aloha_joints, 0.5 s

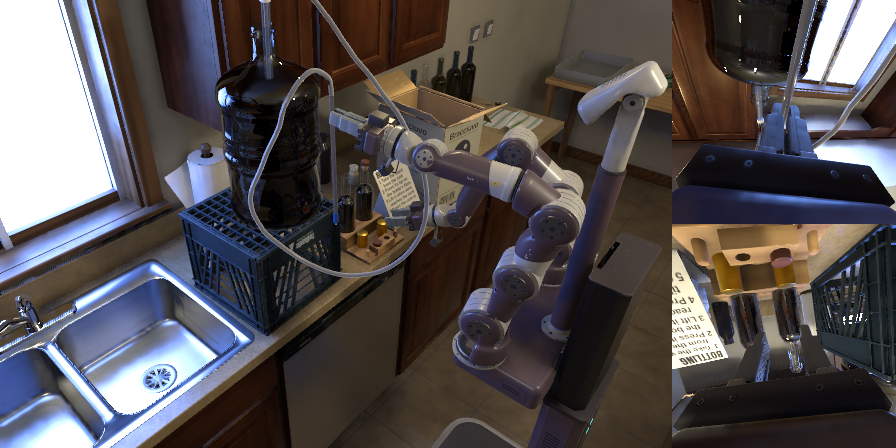R joints -14 5 36 119 1 -50 -1, 525 -75 1065, 91 21 -35, -23 97 -1, 41. L joints 12 -18 -9 111 -16 -4 16, 447 269 1541, 97 19 17, -19 98 -1, 9. Torso joints 708. Base. Camera -273 1071 2012, 55 -61 -57, -74 -67 -1
[0.212, -0.309, -0.166, 1.936, -0.272, -0.062, 0.284, 0.09, -0.247, 0.094, 0.626, 2.079, 0.021, -0.874, -0.013, 0.44, 0.708, 0.000, 0.000, 0.000]

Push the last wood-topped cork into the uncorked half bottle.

[0.211, -0.311, -0.166, 1.937, -0.273, -0.063, 0.284, 0.00, -0.267, 0.301, 0.729, 1.939, 0.008, -1.045, -0.003, 0.44, 0.709, 0.000, 0.000, 0.000]
